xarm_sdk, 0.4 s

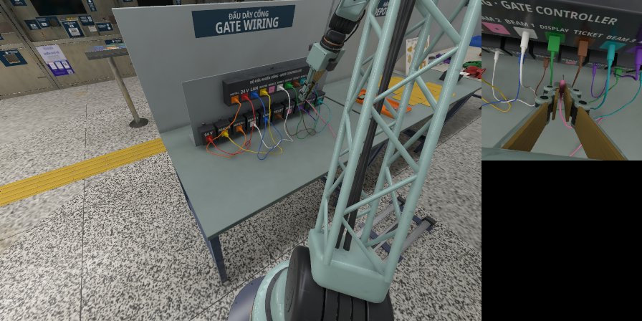R 684 -553 213, 27 2 -96, 3 -100 -1, 10. Base. Head -29 44. Camera 52 171 630, 62 -35 -70, -48 -88 0
arm.set_servo_cartesian([684.0, -552.8, 213.4, -179.5, -15.6, 1.8])
arm.set_gripper_position(50)
base.move(0.0, 0.0, 0.0)
head.move(-28.9, 44.5)

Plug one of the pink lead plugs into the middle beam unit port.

arm.set_servo_cartesian([715.4, -569.7, 113.8, -179.8, -16.9, 1.7])
arm.set_gripper_position(0)
base.move(0.0, 0.1, 0.0)
